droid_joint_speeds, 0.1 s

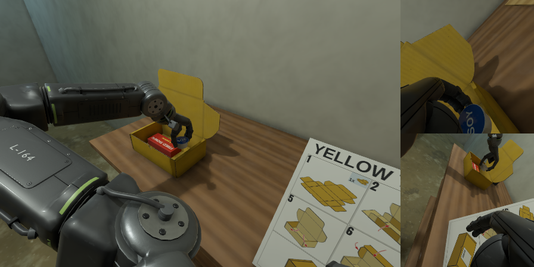R joints 89 23 -74 129 90 -67 16, 293 73 962, 0 0 -100, -4 100 0, 81, tips 12 -11 103, 20 89 104, 6 90 105, -8 34 56, -18 33 50. L joints 66 144 -77 125 92 -43 16, 209 576 936, -3 5 -100, -88 -48 0, 35, tips 13 -12 105, 21 -61 105, 5 -59 105, -9 -36 47, -18 -35 43. Torso joints 605. Base. Head 69 33. Camera 83 85 1295, 30 78 -55, 93 -36 0

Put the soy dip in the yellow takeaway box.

[0.00, 0.00, 0.00, 0.00, 0.00, 0.00, 0.00, 0.00, 0.000, 0.000, 0.000, 0.000, 0.000, 0.000, 0.000, 0.000, 0.000, 0.000, 0.000, 0.000, 0.000, 0.000, 0.000, 0.05, -0.21, -0.63, -0.06, -0.77, 0.38, 0.57, 0.75, 0.000, 0.000, 0.000, 0.000, 0.000, 0.000, 0.000, 0.000, 0.000, 0.000, 0.000, 0.000, 0.000, 0.000, 0.000, 0.000, 0.000, 0.000, 0.00, 0.00, 0.00]
